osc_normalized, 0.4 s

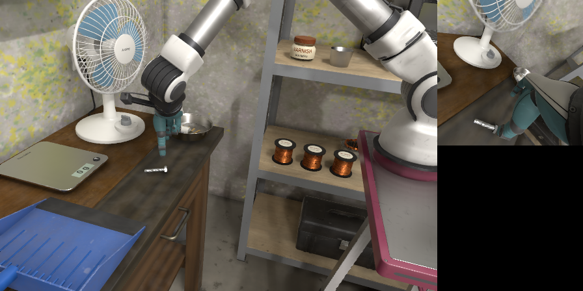R 860 0 831, 0 0 -100, 30 -95 0, 49, tips 15 3 124, 15 91 126, 6 44 74, -10 40 67. Camera 535 692 1250, 22 -85 -48, -95 -29 7

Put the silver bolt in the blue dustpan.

[0.005, 0.110, -0.112, -0.002, 0.005, 0.095, 0.51, 0.009, 0.102, -0.085, 0.008, -0.100, -0.080, 0.000, 0.000, 0.000, 0.000, 0.000, 0.000]
